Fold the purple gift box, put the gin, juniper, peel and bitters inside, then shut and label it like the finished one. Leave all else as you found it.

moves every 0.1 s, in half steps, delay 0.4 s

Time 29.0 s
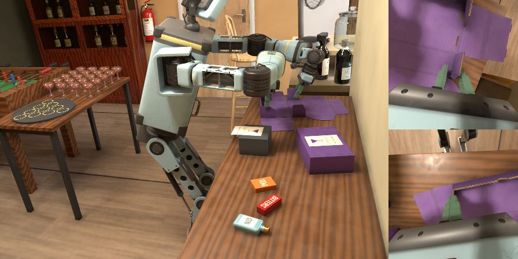C525 R565646622489599502512500599000e542591549 L610656672458591506513500599026e568595709

L502500500
hold
hold
L500496502500500488500
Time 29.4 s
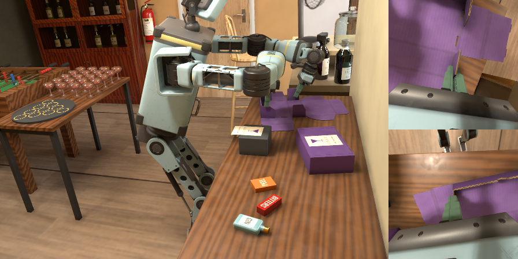C525 R565646622490599502512500599000e542591549 L610657671458591505513500599003e568595709

L498492500499500478500
L496490503496500472500e503462578
L492490503495500468500
L490488501497500464500
L490488501496500462500
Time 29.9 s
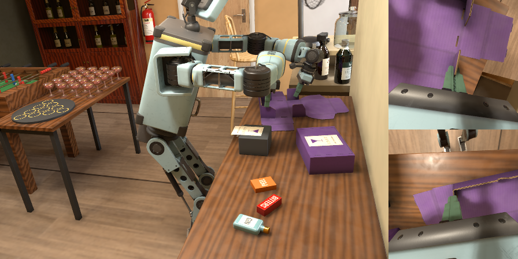C525 R565646622490599502512500599000e542591549 L609656671464593505513499599002e569594712

L490488501494500462500
L488490502495500464500
L486492500495500464500
L486494500495500464500e487474536
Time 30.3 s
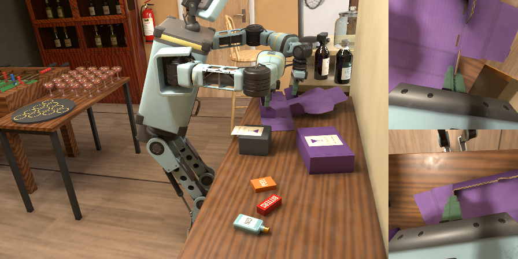C525 R565646622490599502512500599000e542592549 L608654672488599503512499599002e569586729

L486496500495502464500
L486496500495502464500
L484498500495500464500
L484500502497500464500
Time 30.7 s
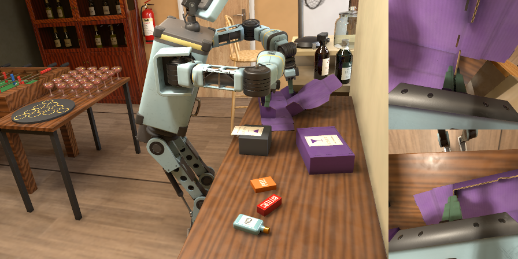C525 R565646622490599502512500599000e542591549 L605652672519598498512499599002e565579742

L484502502497500466500
L486504502497500466500
L486506502497500466500
L486506502497500466500e504520497
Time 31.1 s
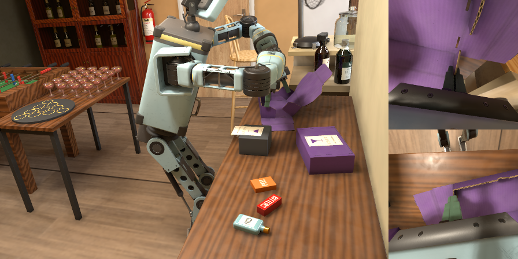C525 R565646622490599502512500599000e542591549 L602650673543590495512500599002e564577747

L486508502497500466500e505524493
L486510502497500466500e507532491
L488512504497500466500e506538487
L488514504497500466500e508542483
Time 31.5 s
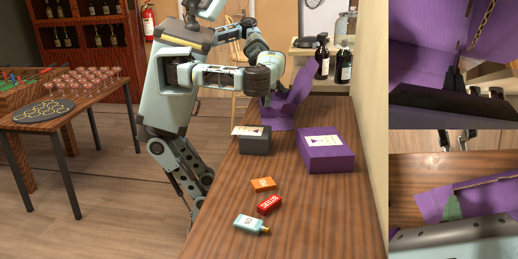C525 R565646622490599502512500599000e542591549 L598650673569572492512500599002e563581749

R498506500 L492514503498498472500e507538481
R498494500 L496512503498498486500
R500482486500500500500 L502510502500500498500
R507472448499500496500
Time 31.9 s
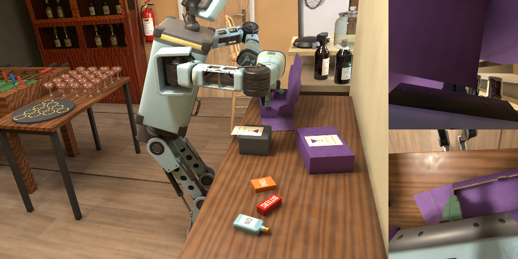C525 R566646622490600501512500599000e542591549 L595650673586550489513500599002e565588746

R509476412499500494500
R513492397499500494500
R515508397499500494500e438498432
R515518399499502494500e436500439
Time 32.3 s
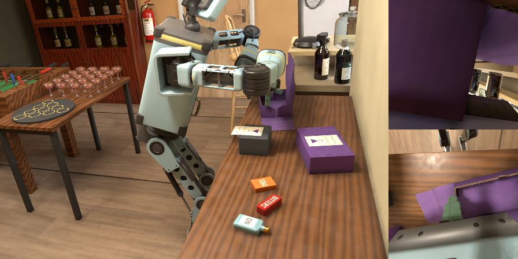C525 R566643619490600501512500599000e542591548 L594651673589544488513500599002e565591745

R514528405499502494500
R513548423499500494500
R511562448499500494500
R504566473
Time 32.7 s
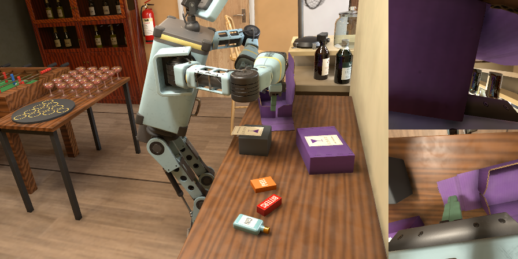C525 R568642597495600501513500599000e530589534 L594651673589544488513500599002e565590745

R501560494
R500544502
R501530504
R500516502
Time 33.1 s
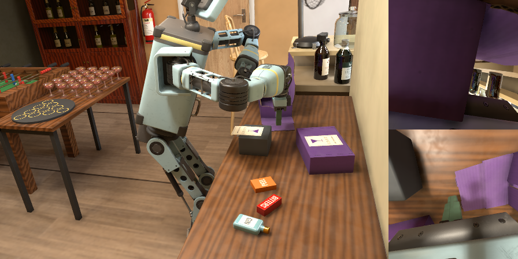C525 R570655582499600501513499599000e518594525 L594651673589544488513500599002e565590745

hold
R502506500500500500500
hold
R503506504
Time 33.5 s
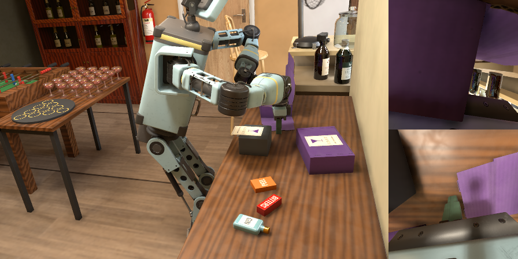C525 R570661582500600500513500599000e519597525 L594651673589544488513500599002e565590745

R508504511500498500500
R513502520500496500500
R514502524e520496515
R507498521
R504490514
R502480512
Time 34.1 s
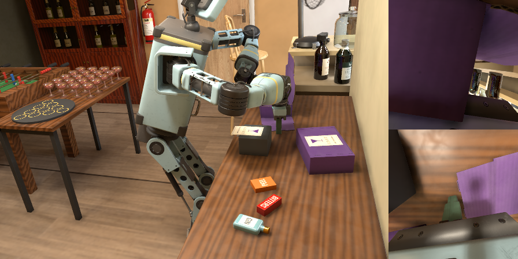C525 R570661583500600500513500599000e519597526 L594651673589544488513500599002e565590745

R502468512 L502510500500500500500
R504458516
R505446519
R504438526
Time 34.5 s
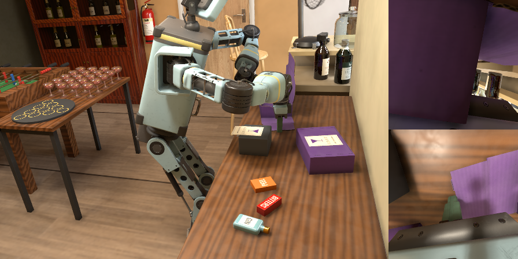C525 R572660586500600499512501599000e522596528 L594651674589544489512500599002e565590745

R505434534
R506436544e528468522
R508440551
R509450559
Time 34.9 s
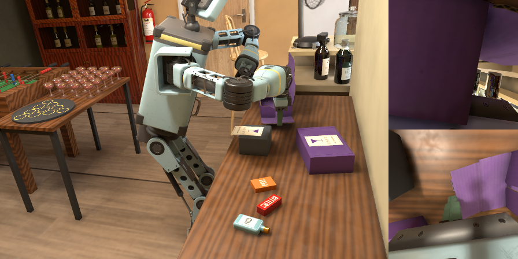C525 R572652588500600499512501599000e523593529 L594651674589544489512500599002e565590745

R510458565
R510468569
R511480573
R508490572502500500510
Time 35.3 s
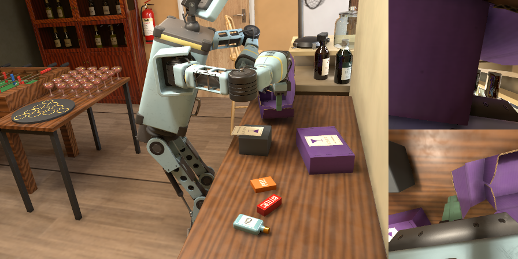C525 R573639596500600499512501599000e529587533 L594651674589544489512500599002e565590745

R507496564e531488546
R505504550500500500529e524492539
R505512532
R503522520500500500526
